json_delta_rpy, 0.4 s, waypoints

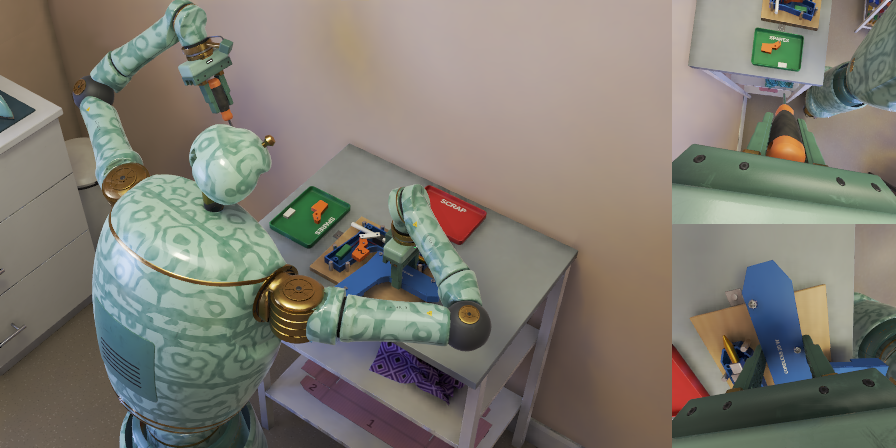R 458 -248 57, -1 0 -100, -100 -9 1, 49. L 446 294 256, 0 -43 -90, -100 0 0, 31. Base. Camera -623 -1019 1514, 53 48 -70, 67 -75 0

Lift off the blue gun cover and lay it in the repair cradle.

{"right": {"position": {"x": -3.3, "y": -4.1, "z": -28.8}, "grip": 0.36}, "left": {"position": {"x": 0.0, "y": 0.1, "z": 0.2}, "grip": 0.00}}
